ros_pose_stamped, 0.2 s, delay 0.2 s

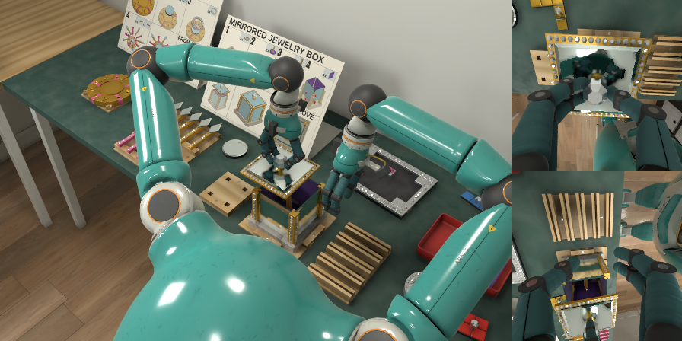R 378 24 989, -17 1 -99, -99 -1 17, 46, tips 0 -32 146, 12 31 147, -12 31 147. L 397 200 983, 0 1 -100, -1 -100 -1, 22, tips 0 19 144, 12 -19 146, -12 -20 146. Base. Camera -300 -313 1798, 54 46 -70, 64 -77 0
right_pose: {position: {x: 0.3777, y: 0.0240, z: 0.9893}, orientation: {x: 0.707, y: -0.702, z: -0.065, w: 0.058}}
right_gripper: {position: 0.0455}
right_thumb: {thumb_x: 0.0000, thumb_y: -0.0317, thumb_z: 0.1456}
right_index: {index_x: 0.0115, index_y: 0.0311, index_z: 0.1466}
right_middle: {middle_x: -0.0115, middle_y: 0.0307, middle_z: 0.1467}
left_pose: {position: {x: 0.3970, y: 0.1996, z: 0.9830}, orientation: {x: -1.000, y: 0.004, z: 0.002, w: 0.004}}
left_gripper: {position: 0.0219}
left_thumb: {thumb_x: 0.0000, thumb_y: 0.0195, thumb_z: 0.1445}
left_index: {index_x: 0.0115, index_y: -0.0191, index_z: 0.1461}
left_middle: {middle_x: -0.0115, middle_y: -0.0199, middle_z: 0.1461}
base: {forward: 0.0000, left: 0.0000, turn_left: 0.000}

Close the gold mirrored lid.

right_pose: {position: {x: 0.3927, y: -0.0387, z: 0.9997}, orientation: {x: 0.708, y: -0.701, z: -0.064, w: 0.059}}
right_gripper: {position: 0.0458}
right_thumb: {thumb_x: 0.0000, thumb_y: -0.0319, thumb_z: 0.1456}
right_index: {index_x: 0.0115, index_y: 0.0309, index_z: 0.1464}
right_middle: {middle_x: -0.0115, middle_y: 0.0308, middle_z: 0.1466}
left_pose: {position: {x: 0.3975, y: 0.1700, z: 0.9598}, orientation: {x: -1.000, y: 0.004, z: 0.001, w: 0.001}}
left_gripper: {position: 0.0069}
left_thumb: {thumb_x: 0.0000, thumb_y: -0.0087, thumb_z: 0.1305}
left_index: {index_x: 0.0115, index_y: 0.0058, index_z: 0.1351}
left_middle: {middle_x: -0.0115, middle_y: 0.0059, middle_z: 0.1343}
base: {forward: -0.0002, left: 0.0001, turn_left: 0.000}
